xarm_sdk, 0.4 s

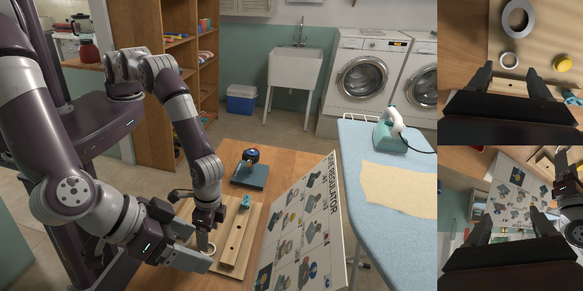R 539 -297 1071, 60 41 -68, -67 73 -15, 76. L 494 -114 873, 0 1 -100, -1 100 1, 68. Base. Camera 670 -562 1453, -27 81 -52, 95 32 1
right.set_servo_cartesian([539.1, -296.6, 1070.9, -167.5, 45.6, -128.2])
right.set_gripper_position(685)
left.set_servo_cartesian([493.8, -114.1, 873.2, 179.7, -0.1, -179.4])
left.set_gripper_position(618)
base.move(0.0, 0.0, 0.0)

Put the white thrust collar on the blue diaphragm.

right.set_servo_cartesian([538.8, -296.8, 1071.0, -167.5, 45.6, -128.2])
left.set_servo_cartesian([493.8, -115.0, 869.4, 179.7, -0.1, -179.5])
base.move(0.1, 0.1, 0.0)
